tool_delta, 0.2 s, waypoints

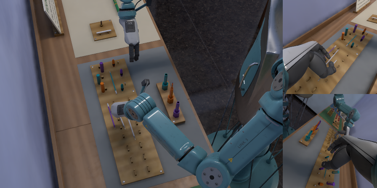R -28 952 859, 0 100 0, 11 0 -99, 45, tips 15 17 124, 21 77 125, 4 77 125. L -43 1029 645, 29 86 42, 96 -27 -10, 6, tips 18 -32 106, 18 -63 108, 6 -44 74. Base. Camera 1097, 0 82 57, 100 0 0

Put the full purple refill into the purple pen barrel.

R500500500t500500500i500500500m500500500 L483473498519479482501t500500500i500500500m500500500 B500500500
